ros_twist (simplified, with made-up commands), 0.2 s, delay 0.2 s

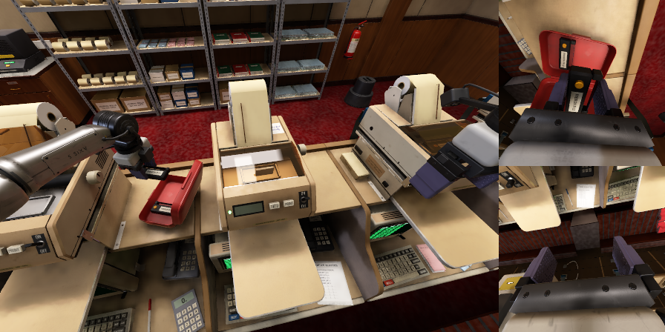R 351 -380 404, 0 0 -100, 0 -100 0, 94. L 682 247 189, -1 0 -100, 94 -35 -1, 43. Base. Camera 237 -15 649, 65 -13 -75, -19 -98 0

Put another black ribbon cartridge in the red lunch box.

right_twist: {linear: {x: 0.000, y: 0.000, z: 0.000}, angular: {x: 0.00, y: 0.00, z: 0.00}}
right_gripper: {position: 0.094}
left_twist: {linear: {x: 0.034, y: -0.019, z: -0.147}, angular: {x: 0.00, y: 0.00, z: 0.00}}
left_gripper: {position: 0.039}
cmd_vel: {linear: {x: 0.000, y: 0.000}, angular: {z: 0.00}}
